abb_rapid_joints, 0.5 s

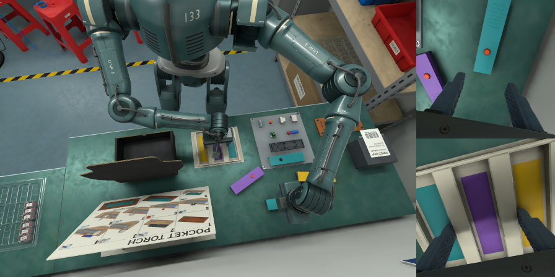R joints 63 -13 -98 77 64 -84 79, 314 157 18, 1 -1 -100, 25 -97 1, 84. L joints 85 55 -95 73 90 -79 122, 531 395 125, 1 0 -100, 97 23 1, 56. Torso joints 431. Base. Camera 589 161 819, -35 -5 -94, -12 99 -1
T_ROB_R: MoveAbsJ [62.7,-13.1,-97.5,77.3,63.8,-84.0,79.3], vmax, fine, tool0;
T_ROB_R: g_MoveTo 83.8;
T_ROB_L: MoveAbsJ [84.5,54.9,-95.1,73.5,89.7,-79.4,122.3], vmax, fine, tool0;
T_ROB_L: g_MoveTo 56.1;
Set_torso [431.3];
Set_base [0.0,0.0,0.0];

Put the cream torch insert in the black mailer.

T_ROB_R: MoveAbsJ [70.3,-7.5,-90.4,90.2,70.1,-92.5,83.0], vmax, fine, tool0;
T_ROB_R: g_MoveTo 78.0;
T_ROB_L: MoveAbsJ [84.6,54.8,-95.1,73.5,89.6,-79.4,122.4], vmax, fine, tool0;
